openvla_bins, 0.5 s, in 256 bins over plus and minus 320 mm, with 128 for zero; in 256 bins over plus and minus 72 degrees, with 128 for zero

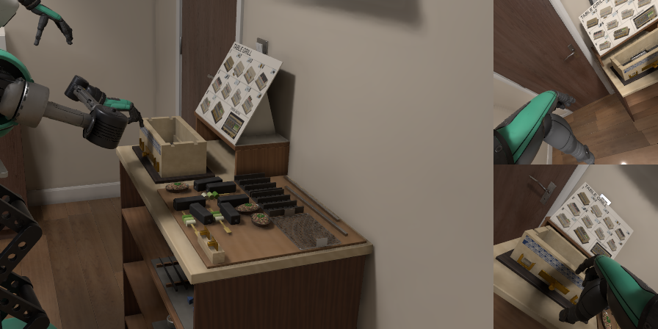R -385 -117 1917, 28 85 45, 86 -43 29, 53, tips 16 -2 124, 16 89 126, 6 44 74, -10 40 66, -21 39 59. L -694 -441 2092, -5 94 34, -85 14 -51, 96, tips 15 12 123, 21 -106 124, 4 -106 125, -13 -107 122, -28 -104 102. Base. Camera 1525, 5 -94 -34

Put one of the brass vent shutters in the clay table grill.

153 145 82 113 99 114 56 128 136 128 128 120 128 128 128 128 128 128 128 128 128 128 128 128 128 128 128 128 255 128 128 128 128 128 128 128 128 128 128 128 128 128 128 128 128 128 128
